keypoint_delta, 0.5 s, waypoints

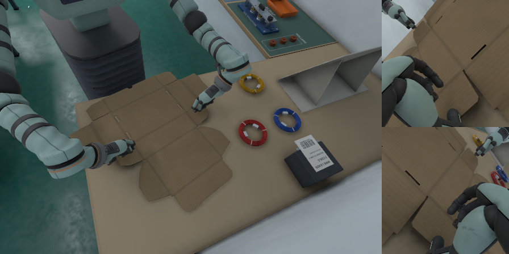R -155 597 226, 2 100 2, 79 -3 61, 23, tips 13 16 89, 13 66 91, 5 37 63. L 106 597 429, -3 100 -2, 79 3 61, 22, tips 14 -16 89, 13 -66 92, 5 -36 63. Base. Camera 628, 9 86 50, 99 -10 0

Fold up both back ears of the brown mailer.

R494523497531502523537486527t500497501i500500500m500500500 L506522505469504476464487472t499502501i500499500m500500500 B500500500
